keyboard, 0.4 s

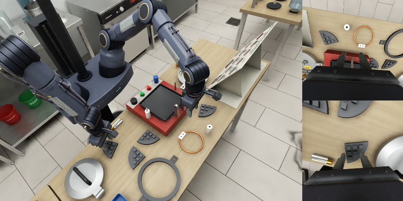R -308 808 402, 1 100 0, -32 0 -95, 46. L 97 688 475, -1 100 0, -60 0 -80, 42. Base. Camera 1692, -9 78 62, 99 12 0

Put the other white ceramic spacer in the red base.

L> d67 f68 s18 q1
